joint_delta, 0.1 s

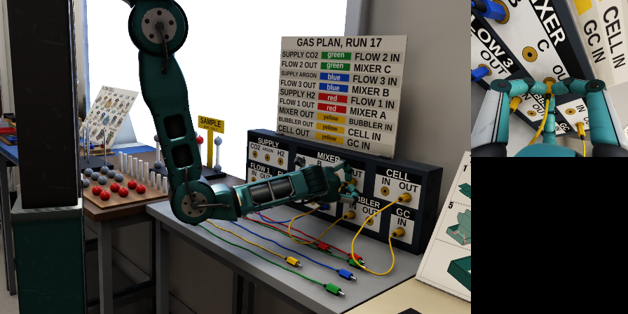R joints 5 6 97 61 -71 3, 599 114 136, 93 37 -8, 36 -80 48, 10, tips 0 -14 135, 11 6 136, -12 7 136. Torso joints 725. Base. Camera -50 -882 456, 31 93 -22, 95 -31 3

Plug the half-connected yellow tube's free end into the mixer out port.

R495510486498505500490t500514490i481490482m519490483 B500500500
